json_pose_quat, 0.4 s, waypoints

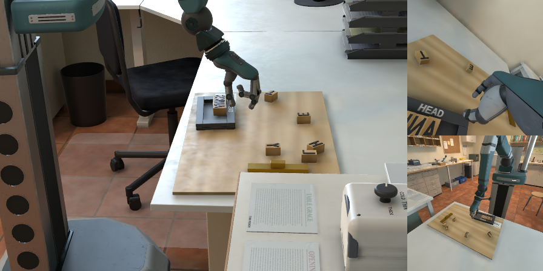R 509 -134 71, -4 1 -100, 95 -32 -5, 19, tips 15 23 125, 15 71 125, 6 43 74. Base. Camera 452 -1701 732, -2 90 -43, 100 1 -4
{"arm": {"position": [0.509, -0.134, 0.071], "rotation": [0.019, -0.811, -0.585, 0.014], "gripper": 0.019, "thumb": [0.015, 0.023, 0.125], "index": [0.015, 0.071, 0.125], "middle": [0.006, 0.043, 0.074]}, "base": [0.000, 0.000, 0.000]}

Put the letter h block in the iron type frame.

{"arm": {"position": [0.599, -0.240, 0.076], "rotation": [0.093, -0.915, -0.387, -0.064]}}
